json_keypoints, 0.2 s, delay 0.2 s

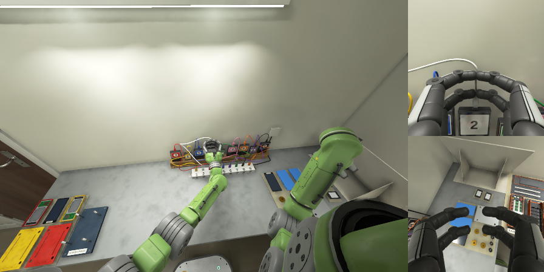R 357 -590 324, 16 -62 -77, -97 -26 1, 20, tips 18 -18 130, 18 18 130, -18 18 130, -18 -18 130. L 674 -143 204, 99 -4 14, -5 -100 1, 0, tips 18 6 130, 18 -6 130, -18 -7 131, -18 8 131. Base. Camera 115 -15 802, 71 -11 -69, -15 -99 0
{"right": {"points": [337.3, -515.4, 416.2, 376.0, -585.0, 324.2, 337.1, -595.3, 324.5], "thumb": [18.4, -18.2, 130.5], "index": [18.4, 18.0, 130.2], "middle": [-18.4, 18.0, 130.1], "ring": [-18.4, -17.9, 130.4]}, "left": {"points": [555.1, -137.5, 187.1, 673.3, -152.8, 204.2, 674.2, -132.8, 204.1], "thumb": [18.4, 6.0, 130.4], "index": [18.4, -5.7, 130.4], "middle": [-18.4, -7.4, 130.6], "ring": [-18.4, 7.8, 130.6]}, "base": [0.0, 0.0, 0.000]}

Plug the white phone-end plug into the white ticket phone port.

{"right": {"points": [337.2, -515.1, 416.3, 376.1, -584.7, 324.4, 336.7, -595.2, 324.7], "index": [18.4, 18.0, 130.3], "middle": [-18.4, 17.8, 130.2], "ring": [-18.4, -17.9, 130.5]}, "left": {"points": [554.7, -136.7, 180.0, 672.9, -152.2, 197.1, 673.8, -131.7, 197.0], "thumb": [18.4, -18.0, 108.4], "index": [18.4, 27.4, 96.2], "middle": [-18.4, 26.6, 96.6], "ring": [-18.4, -26.2, 96.6]}, "base": [0.1, -0.1, 0.000]}
